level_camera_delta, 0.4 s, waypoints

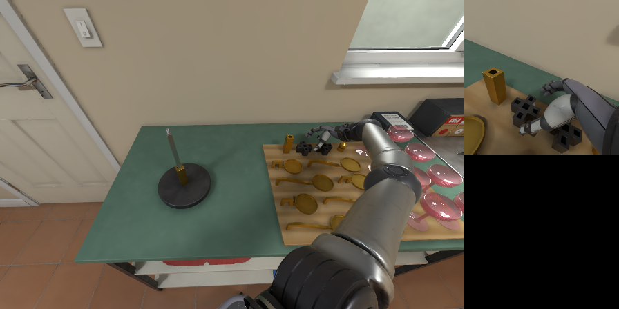R 330 514 567, -58 82 -3, -5 1 100, 72, tips 13 -3 105, 20 82 105, 5 82 106, -8 34 55. Base. Head -37 46. Camera 576, 0 72 69, 100 0 0

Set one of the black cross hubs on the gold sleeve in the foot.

R479527499501502500501t500500500i500500501m500500500r500500500 B500500500
